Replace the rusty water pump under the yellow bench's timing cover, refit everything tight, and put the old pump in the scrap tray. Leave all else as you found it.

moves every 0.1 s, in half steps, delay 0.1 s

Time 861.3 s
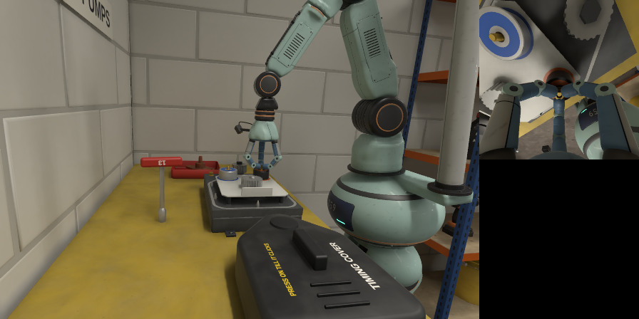C512 R520549453501600500588499547009t500488631i510506632m489506632e572417455

Rt500491501i508504500m493504500
Rt500490501i508504501m492505501
Rt500494501i505503501m495503501
hold
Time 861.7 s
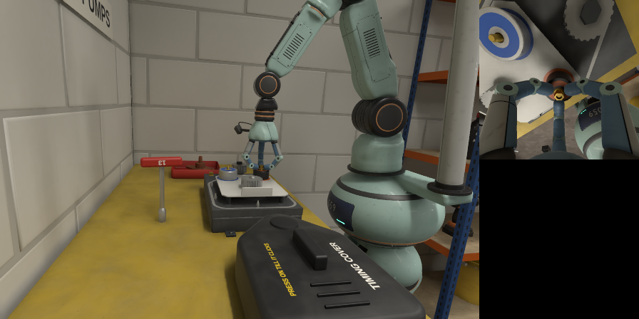C512 R520549453501600500588499547026t500479632i518510632m482510632e572417455

hold
hold
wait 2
R500482500500496500500
R500462500500486500500
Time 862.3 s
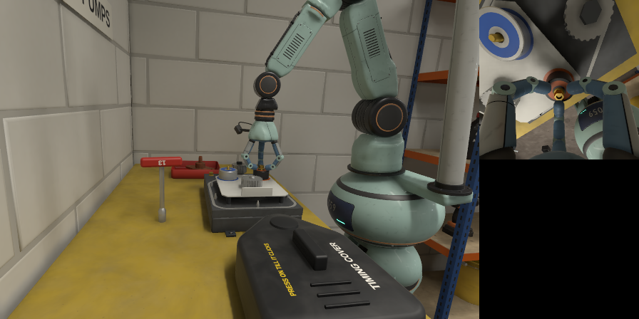C512 R520548453501600500588499548028t500478633i519511632m481511632e573416455

R496444502500456500500
R488436506500424500500
R465450519500408500500
R437474535500404500500
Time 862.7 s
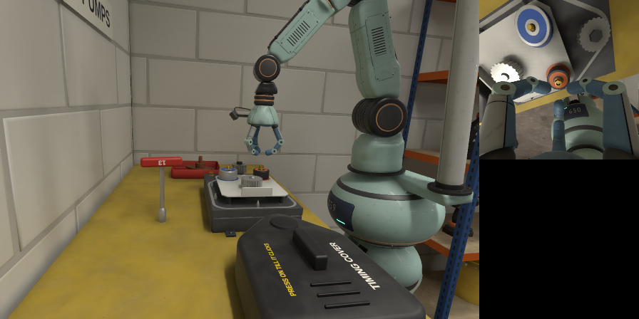C512 R517535455500600500554500584028t500478633i519511632m481511632e580414456

R421492545501402498500
R414500548500400500500
R413502549500398500500
R416500549502400501500
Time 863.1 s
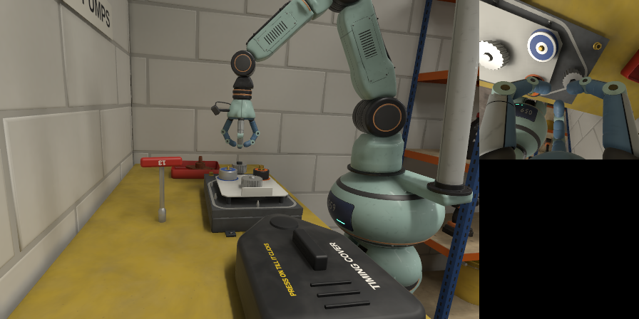C512 R498534465501600500482500598028t500478633i519511632m481511632e567419459

R417504547502400501500
R425512543499400502500
R441530532499402502500
R460550523502400501500
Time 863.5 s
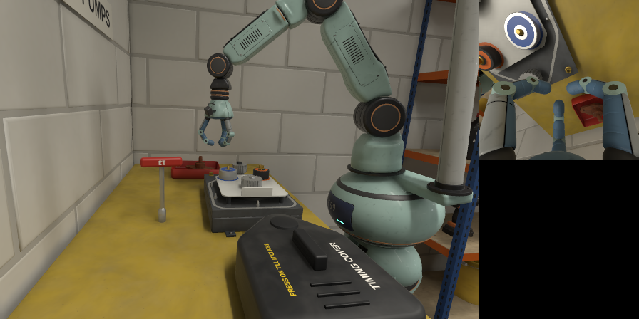C512 R482538474501600500419501559028t500478633i519511632m481511632e553427463

R479572512502402501500
R492584504501406503500
R500574500499422502500
R501554498500444500500
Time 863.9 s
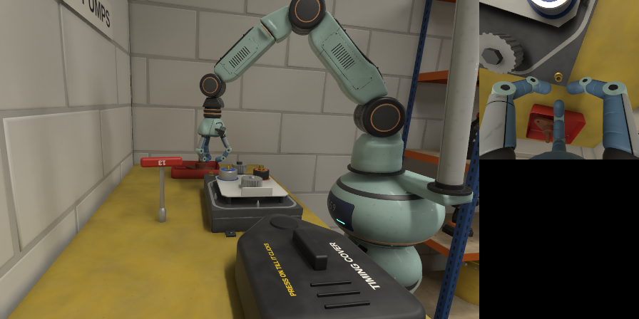C512 R479552476501600500400501501028t500478633i519511632m481511632e546433464

R500528500502470501500
R500508500
hold
hold
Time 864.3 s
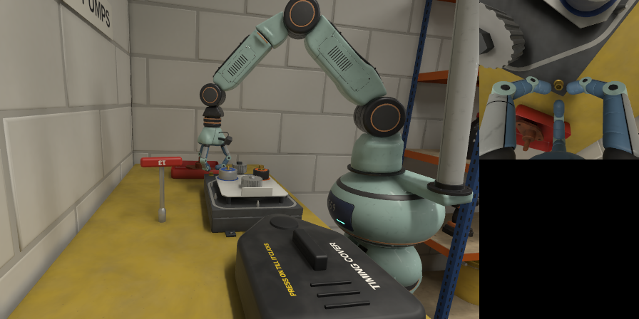C512 R479558476500600501402500482028t500478633i519511632m481511632e542436464

R503510499
R504522498
R503524499
R500520500
